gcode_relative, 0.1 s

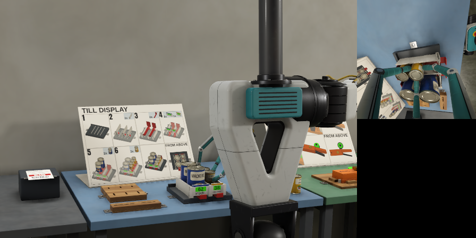R 502 -149 890, 26 25 -93, -67 74 1, 37, tips 0 -23 199, 23 13 199, -22 13 199. Base. Camera -892 672 1298, 89 -44 -14, -45 -89 2

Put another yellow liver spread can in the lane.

G91 G1 X0.0 Y0.0 Z0.0 A0.0 B0.0 C0.0 S39.3
